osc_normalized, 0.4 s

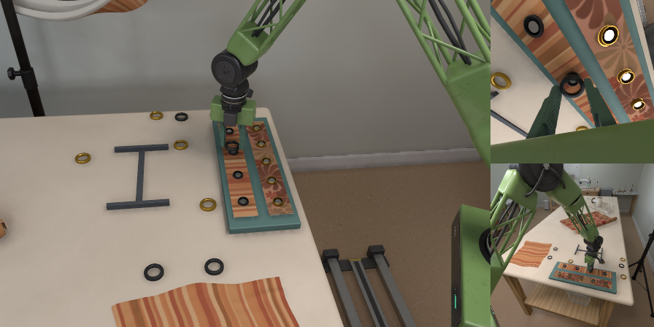R 782 -105 50, 0 0 -100, -99 -15 0, 40. Base. Camera 436 830 784, 24 -74 -62, -94 -34 4

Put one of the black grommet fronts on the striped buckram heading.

[-0.004, -0.007, -0.038, -0.012, 0.002, -0.005, 0.37, 0.000, 0.000, 0.000]
